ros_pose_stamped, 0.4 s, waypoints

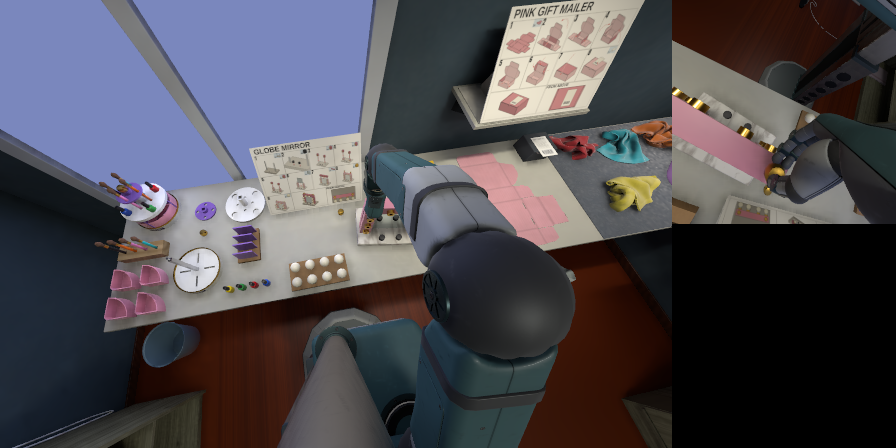R 130 550 284, 20 57 -80, -26 -75 -60, 15, tips 15 33 123, 23 62 125, 6 66 125. Base. Head 80 67. Camera -50 230 913, 7 39 -92, 99 -17 0
pose: {position: {x: 0.1298, y: 0.5495, z: 0.2842}, orientation: {x: -0.935, y: 0.157, z: -0.052, w: 0.313}}
gripper: {position: 0.0153}
thumb: {thumb_x: 0.0148, thumb_y: 0.0334, thumb_z: 0.1235}
index: {index_x: 0.0235, index_y: 0.0617, index_z: 0.1250}
middle: {middle_x: 0.0064, middle_y: 0.0657, middle_z: 0.1252}
base: {forward: 0.0000, left: 0.0000, turn_left: 0.000}
head: {pan: 1.398, tilt: 1.169}

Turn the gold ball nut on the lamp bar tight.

pose: {position: {x: 0.1257, y: 0.5546, z: 0.2822}, orientation: {x: -0.805, y: 0.501, z: -0.168, w: 0.269}}
gripper: {position: 0.0007}
thumb: {thumb_x: 0.0155, thumb_y: 0.0380, thumb_z: 0.1222}
index: {index_x: 0.0230, index_y: 0.0590, index_z: 0.1243}
middle: {middle_x: 0.0062, middle_y: 0.0617, middle_z: 0.1234}
base: {forward: 0.0001, left: 0.0000, turn_left: 0.000}
head: {pan: 1.397, tilt: 1.169}
